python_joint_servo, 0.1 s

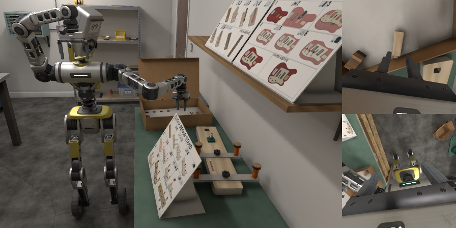R joints 157 6 -104 76 -25 103 -111, 278 22 512, 0 0 -100, 0 -100 0, 110. L joints 80 33 95 105 -80 -90 13, 81 620 127, -1 5 -100, 48 88 4, 39. Torso joints 475. Base. Camera 1557 332 783, -90 13 -42, 13 99 4
right.servo_j([2.733, 0.107, -1.809, 1.330, -0.433, 1.791, -1.931])
right.gripper.move(0.110)
left.servo_j([1.396, 0.579, 1.659, 1.830, -1.396, -1.575, 0.233])
left.gripper.move(0.039)
torso.move(0.475)
base.move(0.000, 0.000, 0.000)

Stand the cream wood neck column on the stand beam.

left.servo_j([1.399, 0.571, 1.673, 1.805, -1.428, -1.587, 0.328])
